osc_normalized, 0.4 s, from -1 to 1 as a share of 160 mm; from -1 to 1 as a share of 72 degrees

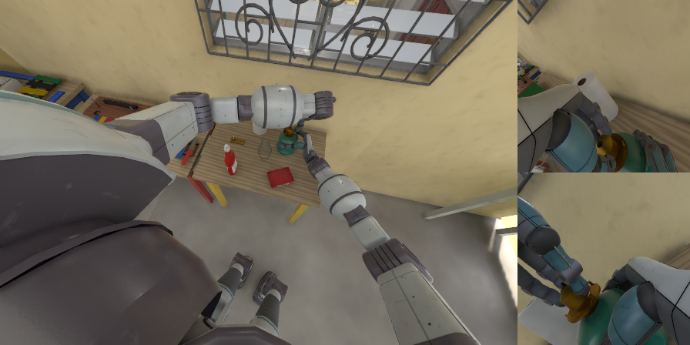R 724 209 84, 1 96 -26, 100 -2 -1, 99, tips 21 -9 153, 29 111 155, 6 109 155. L 720 206 166, 1 -1 -100, -20 -98 1, 29, tips 20 -33 153, 34 -80 154, 9 -83 154. Base. Camera 132 32 835, 39 24 -89, 52 -85 0

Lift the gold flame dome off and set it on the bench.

[0.000, 0.000, 0.000, 0.000, 0.000, 0.000, -0.42, 0.000, 0.000, 0.000, 0.000, 0.000, 0.000, 0.000, 0.000, 0.000, -0.001, -0.001, 0.011, 0.002, 0.001, 0.005, 0.76, -0.008, 0.000, 0.001, 0.000, 0.000, 0.000, 0.000, 0.000, 0.000, 0.000, 0.000, 0.000]
